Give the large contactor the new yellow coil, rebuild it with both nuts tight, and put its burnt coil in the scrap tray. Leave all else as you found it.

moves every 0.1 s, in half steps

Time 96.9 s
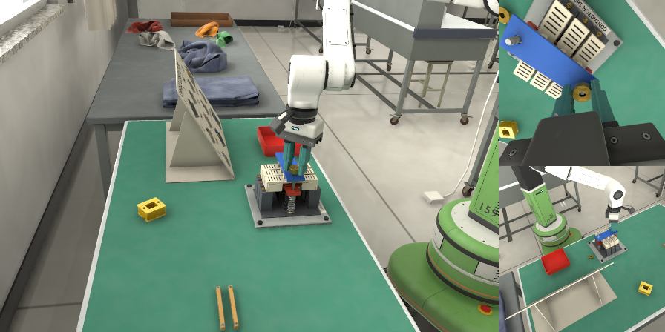C529 R533630474500600500586500449027e562527542

R503452505500506500500
R506446517500522500500
R512458532500544500500e512460534
R517486554500570500500e516470548
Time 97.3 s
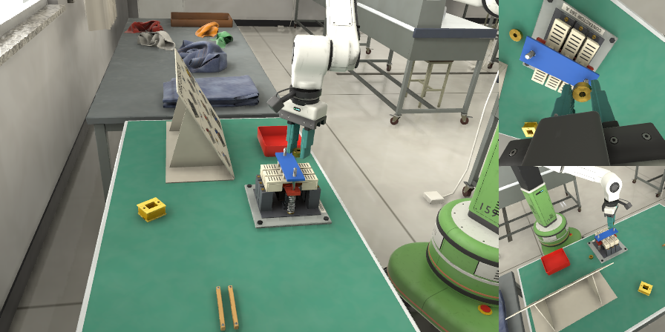C529 R535620479500600500572500430027e563519547

R523514571500592500500e515492556
R527532578500602500500e517508564
R527538580500606500500e520516565
R527542580500608500500e522524565
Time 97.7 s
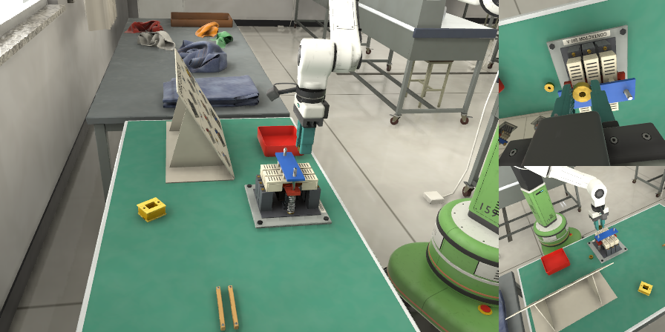C529 R540627495500600500505500400027e567520560

R527542580500608500500e527528568
R527540580500608500500e531530569
R527540580500608500500
R525544578500604500500
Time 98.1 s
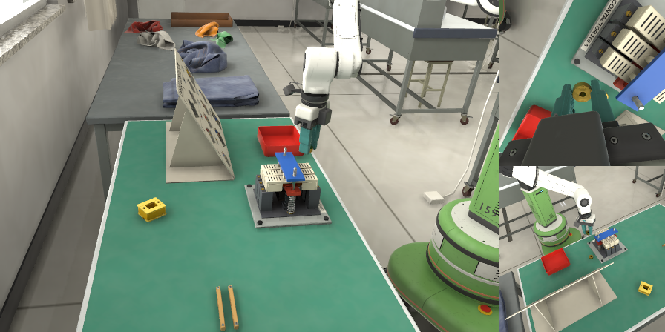C529 R546636512500600500432500427027e574526575

R524554572500596500500
R519572553500572500500
R512590532500546500500
R506588515500522500500e520590507
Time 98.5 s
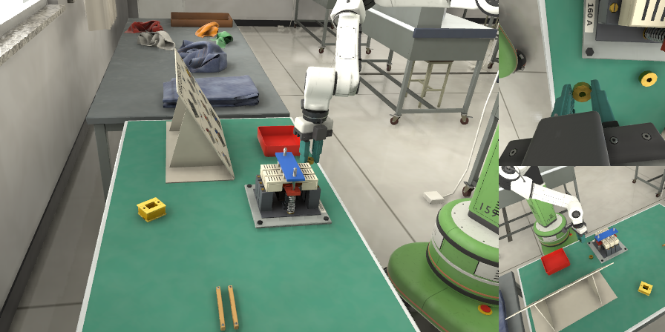C529 R550652522501600500406501465027e581542585

R501572506e519582502
R500548500e512554497
R500528500500500502514e503524495
R500512500500500502511
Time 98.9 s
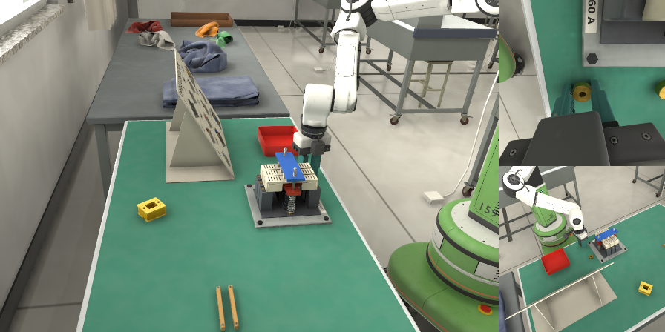C529 R550662522500600500406500466027e584554585

hold
hold
hold
hold
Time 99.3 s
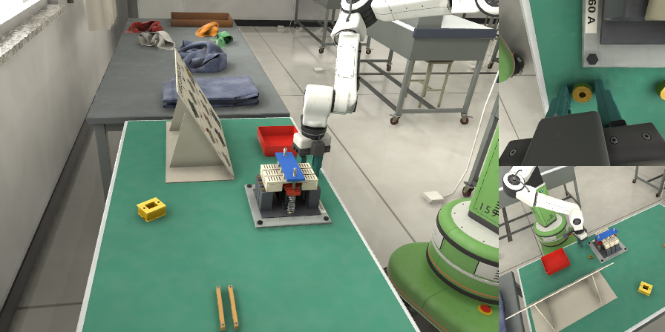C529 R550662522500600500406500466038e584554584

hold
hold
R500476500
R500454500
R500440500
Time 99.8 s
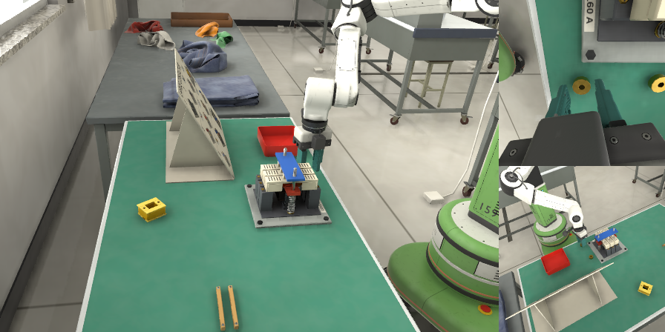C529 R550655522500600500406500466038e584551586

R499436496
R496432491500502498500
R492430483500504498517
R488430474500504500500e485454489
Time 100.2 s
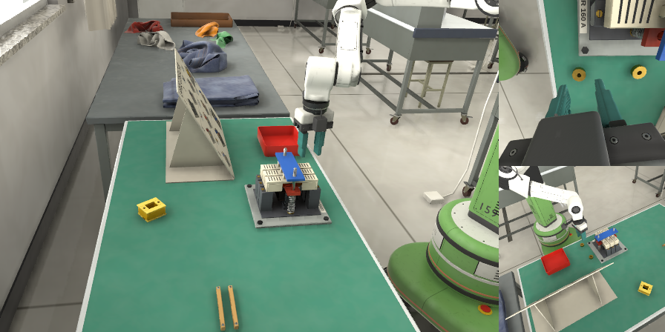C529 R548641520500600500405500468038e583541587

R483432463500504500500e478456478
R476436452500506500500e472460468
R469440442500510500500
R464446428500512500500
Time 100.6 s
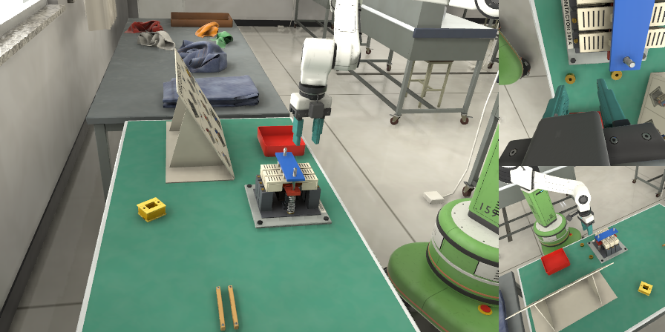C529 R543628509500600500404500473048e578533581

R460452421500512500500
R460464419500512500500
R460474421500512500500e463496431
R466498434500510500500e468506436
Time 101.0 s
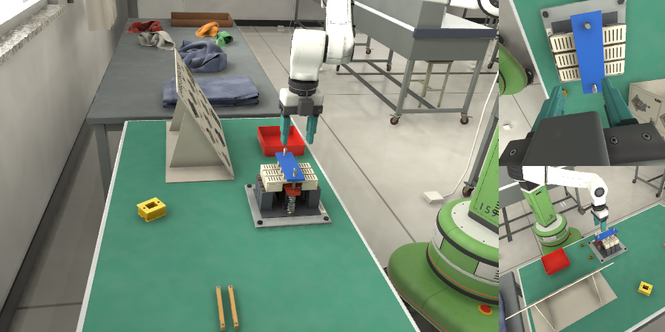C529 R534621492500600500402500482055e569531567

R474522451500506500500
R487546472500504500500
R495554487
R497550497
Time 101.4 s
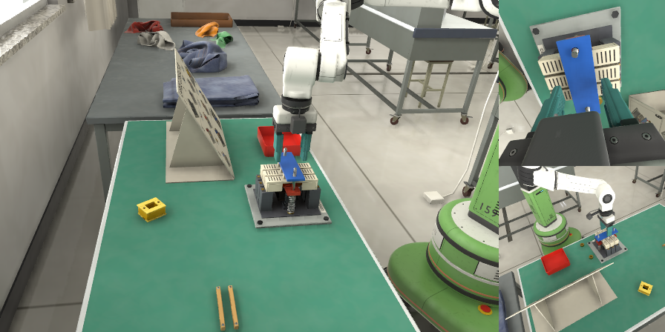C529 R531630487500600500401500484055e566538558

R500536500
R500520502
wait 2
R500498500500500500460
R500498500500500500460
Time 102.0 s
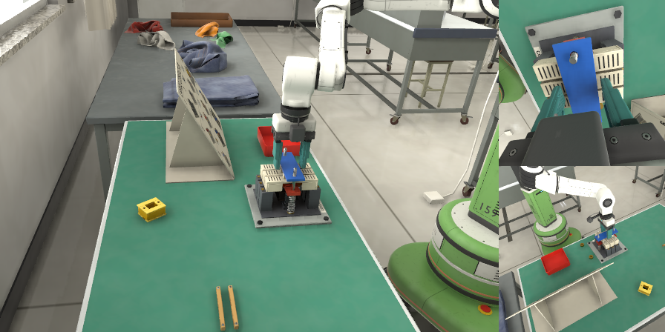C529 R531634487500600500401500484055e566541558

R500500500500500500460
hold
R502500500500500500460
R502498500500500500490
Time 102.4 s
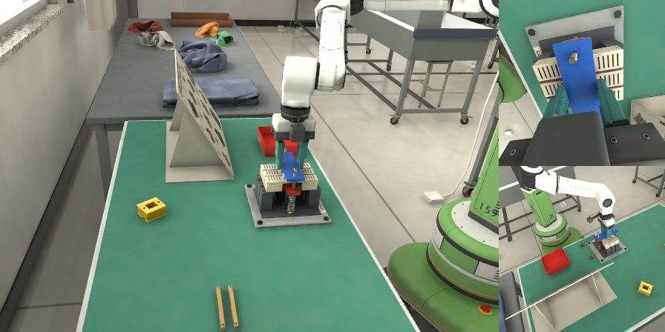C529 R531634487500600500401500484043e566541558

R500498502500500500490
R500498502498500500490
R500500500
R500500500500500500500
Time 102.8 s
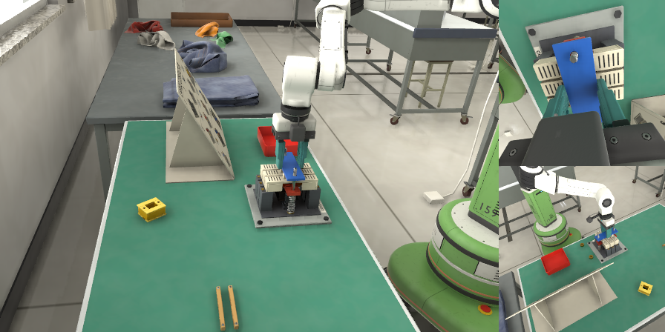C529 R531634487500600500401500484043e566541558

hold
hold
hold
R500478500e498478499
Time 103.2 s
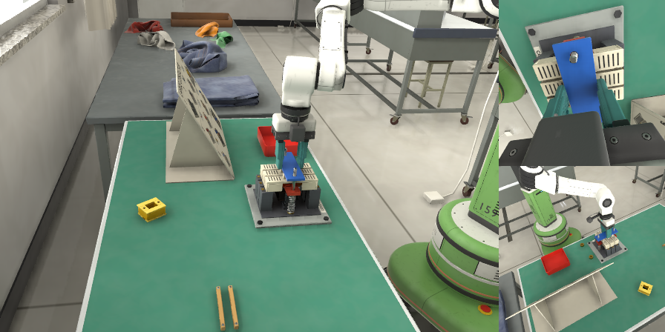C529 R531634487500600500401500484043e566541558

R502456500
R501440496
R502440493
R506436482
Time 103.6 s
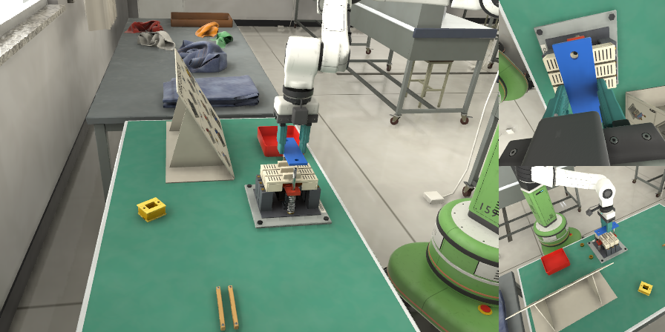C529 R532622486500600500401500485043e566534559

R513442468
R521462443e487480464
R529488425e483494446
R533514414e481512430
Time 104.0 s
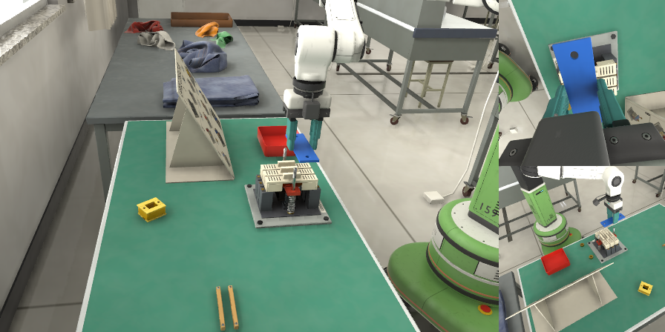C529 R537616473500600500401500484043e564530552

R534536410
R533542408
R535544407e490534416
R536546409e495536413
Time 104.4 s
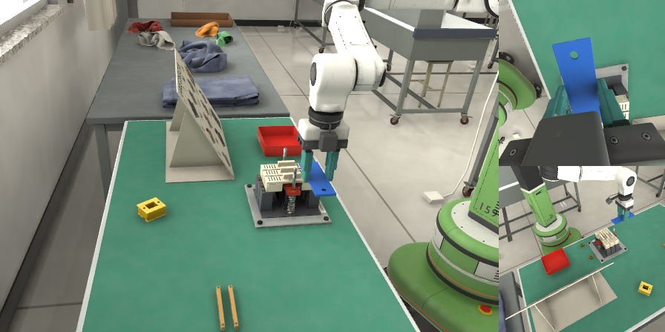C529 R544625453500600500401500484043e561537535

R535546407e501538411
R535546407e507540410
R535548407e512538413
R533546408e518534411
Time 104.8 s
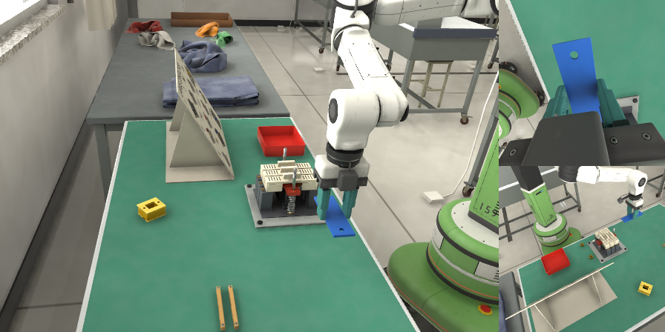C529 R551635433500600500401500484043e562545516

R536546409e525540408
R536546409e532536410
R532548412e538538409
R526558428e541544422
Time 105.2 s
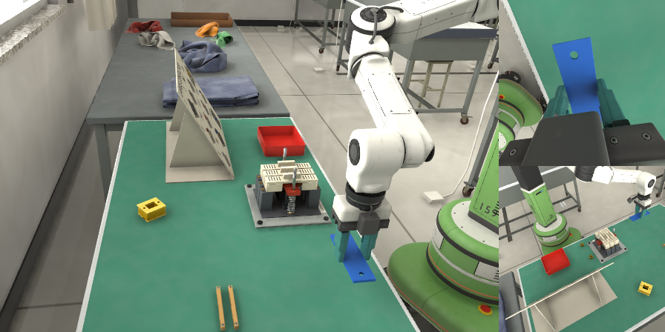C529 R558646415500600501401500484043e569553495

R519570450e541548439
R508572475e534544461
R502562491e526538479
R500542500e517526492
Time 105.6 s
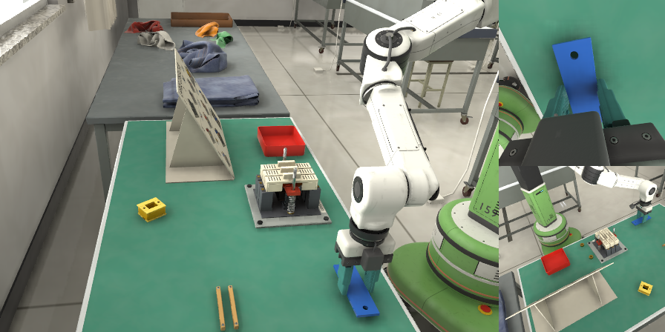C529 R560660410500600500401500484043e576563485

R499524502498500500514
R500512500500500500512
R500502500
hold
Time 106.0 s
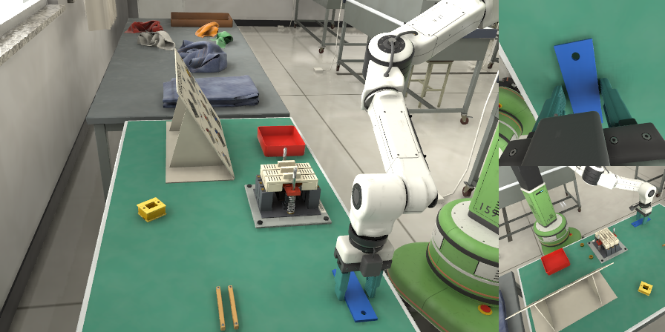C529 R560662410500600500401500484057e578565484

hold
hold
hold
hold
R499474502
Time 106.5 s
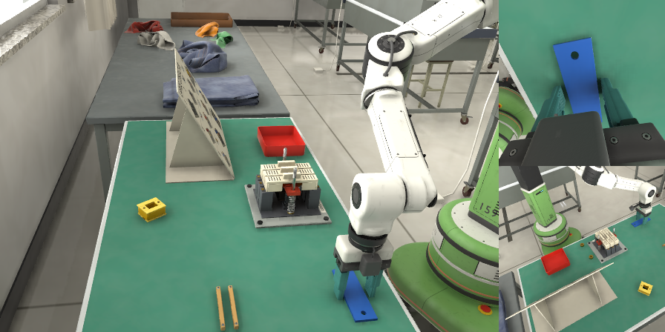C529 R560662410500600500401500484055e578565485

R498448509
R491434529e461456544
R484436551e456454564
R471448577e456460583
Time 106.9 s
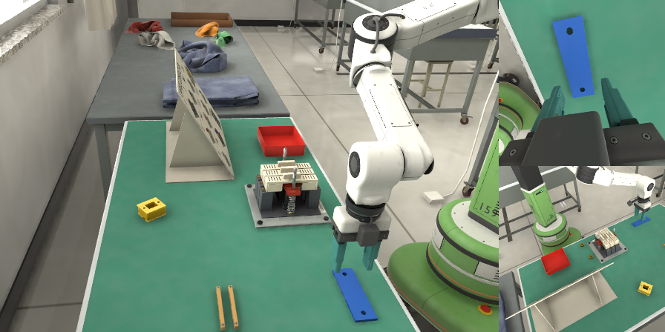C529 R557649417500600500401500484055e570557494

R465462595e461468596
R464468605e467472603
R464468605e473470603
R464470605e481470601
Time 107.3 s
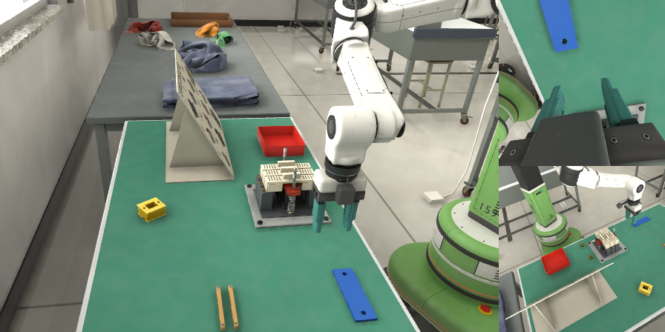C529 R550642439500600500401500484055e563550515

R464470605e488470595
R463470603e494468596
R463470603e500468593
R463468603e506470593
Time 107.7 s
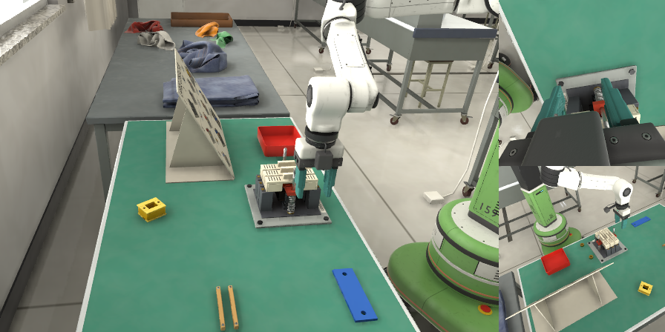C529 R542635462500600500401500484055e562543536

R463468603e511468590
R463470603e513464581
R465470601
R467474594
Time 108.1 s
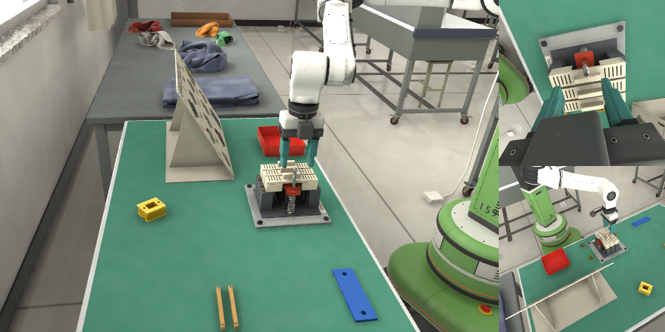C529 R534629483500600500401500484055e565536554

R474484580
R482512554
R489538529e504520507
R495548512e501526498
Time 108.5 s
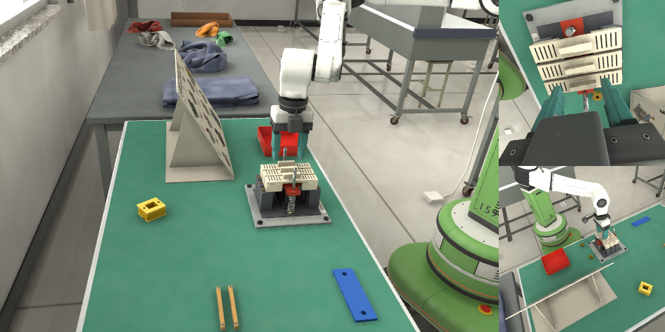C529 R530633493500600500401500484055e568537562

R499540504e498520492
R500524500e499512494
R500508500e500504498
Re500502500
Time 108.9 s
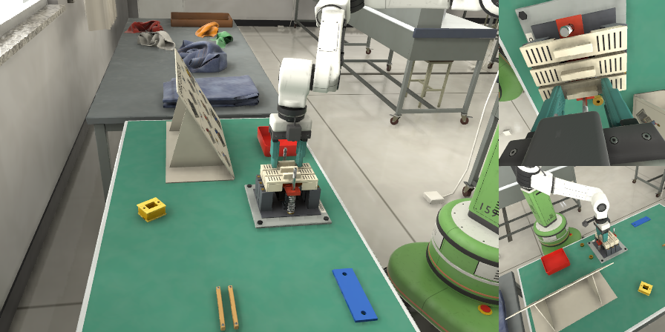C529 R530637494500600500401500484055e567540561

R500500500500500500460
R500498500500500500460
R500498500500500500460
hold
hold
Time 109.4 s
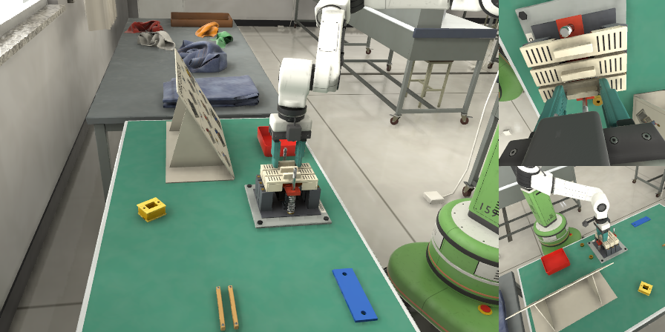C529 R530637494500600500401500484045e567540561

R500500500500500500460
R500500502500500500490
R500500502500500500490
R502500500500500500490
hold
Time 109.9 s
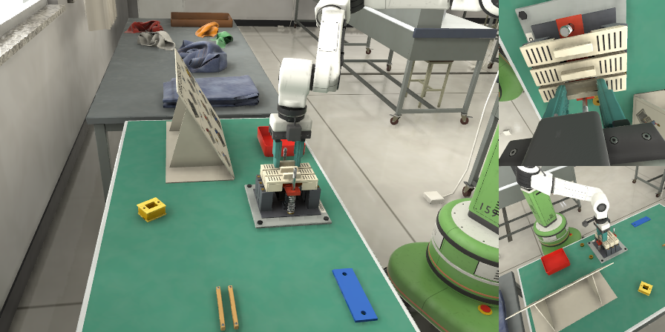C529 R530637494500600500401500484043e567540561

hold
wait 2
R500478500
R500458500
R500444502
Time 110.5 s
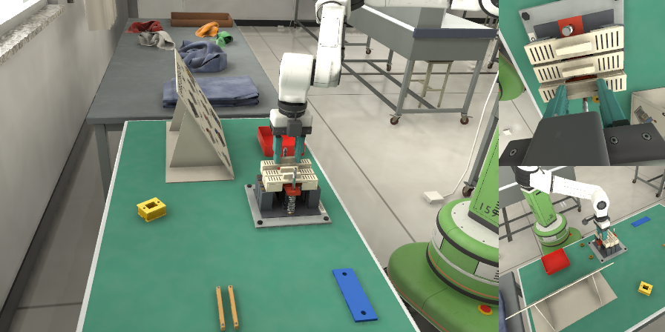C529 R530633494500600500401500484043e568538562

R502442500
R504438491e499458502
R509438479
R522450456
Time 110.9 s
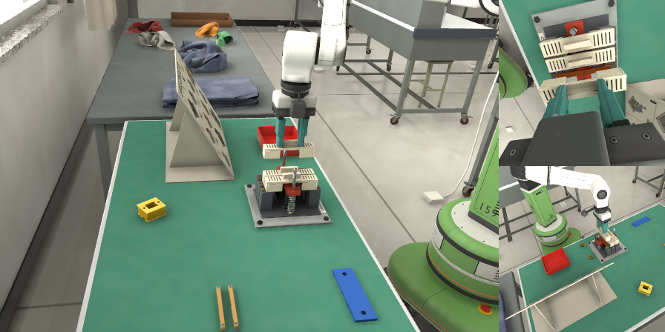C529 R531620492500600500401500484043e568530563

R534468434e487480464
R542488416500500500500e481494445
R546500409e479510437
R549508404e481514429
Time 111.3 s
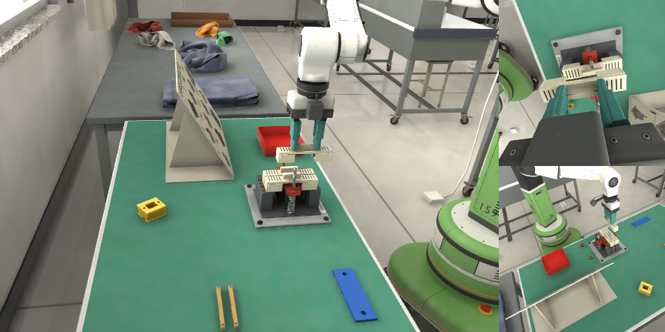C529 R539616475500600500401500484043e564528553

R547518406e482520424
R545532413
R537548423
R528578446e497554443
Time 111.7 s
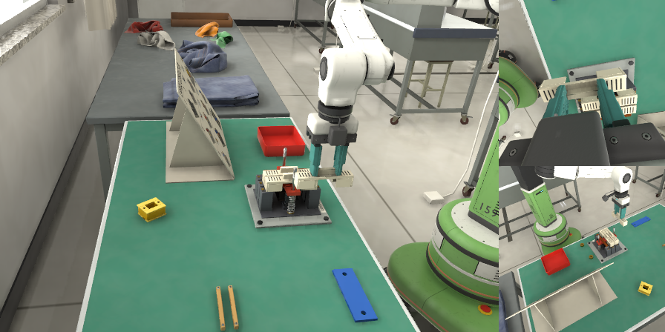C529 R549624457500600500401500484043e561535537

R517592467e502560456
R507598486e506562472
R503596497e508560484
R500584502e509554487
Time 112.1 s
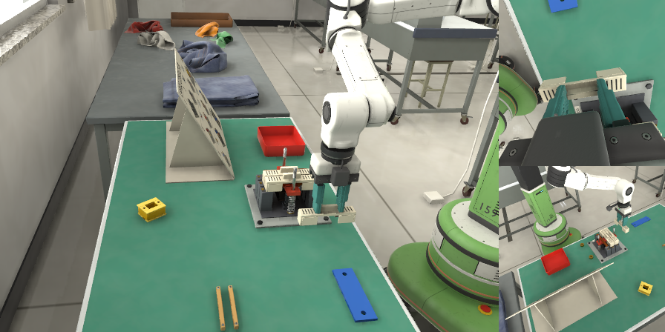C529 R551644452500600500401501484043e562548529

R499564502e510544489
R500542500e506528492
R500524500500500500514e503512495
R500510500500500500511
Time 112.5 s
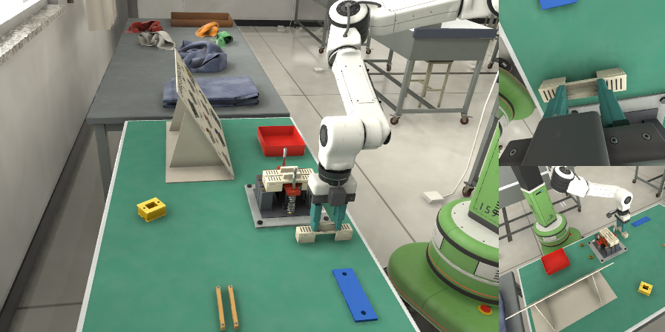C529 R551655452500600500401500484043e563555527

hold
hold
hold
hold
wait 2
